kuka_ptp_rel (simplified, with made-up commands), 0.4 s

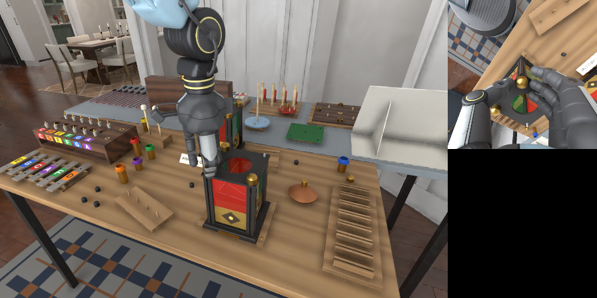R joints -3 15 -28 123 11 43 -61, 535 -187 216, 2 0 -100, 88 48 2, 30, tips 0 -27 176, 30 24 178, 0 26 178, -30 25 178. Torso joints 481. Base. Camera 99 -362 541, 81 25 -53, 27 -96 -4

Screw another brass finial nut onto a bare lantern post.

PTP_REL {A1 6.86, A2 -0.42, A3 7.67, A4 -0.35, A5 -2.55, A6 0.19, A7 -35.00}
GRIP(29.2)
